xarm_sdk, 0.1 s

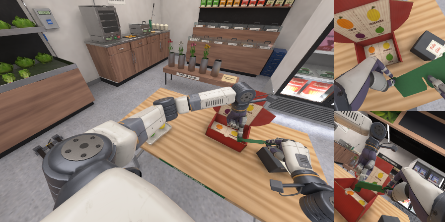R 590 -85 215, 65 42 -63, 56 30 77, 0, tips 15 38 124, 17 50 125, 6 44 65, -9 41 57, -21 40 52. L 600 20 171, -46 -45 -77, -77 -23 59, 0, tips 15 -34 125, 16 -55 126, 6 -45 63, -10 -43 56, -22 -42 51. Base. Head 43 42. Camera 111 57 630, 54 50 -67, 68 -73 0
right.set_servo_cartesian([590.0, -84.9, 214.6, 129.2, -2.4, 121.2])
right.set_gripper_position(0)
right.move_thumb(14.6, 37.8, 124.3)
right.move_index(16.7, 50.4, 125.2)
right.move_middle(6.4, 44.0, 64.7)
right.move_ring(-9.5, 40.6, 57.3)
right.move_little(-21.2, 39.8, 52.2)
left.set_servo_cartesian([599.8, 19.6, 170.7, 142.5, -13.9, -63.2])
left.set_gripper_position(4)
left.move_thumb(15.4, -34.1, 124.7)
left.move_index(16.1, -54.6, 126.4)
left.move_middle(6.4, -44.5, 62.9)
left.move_ring(-10.0, -42.8, 56.3)
left.move_little(-22.0, -41.6, 50.7)
base.move(0.0, 0.0, 0.0)
head.move(42.9, 42.4)

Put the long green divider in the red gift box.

right.set_servo_cartesian([589.9, -85.0, 214.7, 129.2, -2.4, 121.2])
right.set_gripper_position(4)
right.move_thumb(16.0, 50.8, 120.1)
right.move_index(19.0, 38.4, 120.3)
right.move_middle(6.4, 45.0, 62.7)
right.move_ring(-10.5, 41.6, 56.3)
right.move_little(-20.9, 40.0, 52.0)
left.set_servo_cartesian([608.6, 27.8, 185.7, 142.5, -14.0, -63.1])
left.set_gripper_position(193)
left.move_thumb(15.4, -22.1, 123.7)
left.move_index(15.1, -72.6, 125.4)
left.move_middle(6.4, -43.8, 69.4)
left.move_ring(-10.0, -41.8, 59.3)
left.move_little(-22.0, -40.6, 54.7)
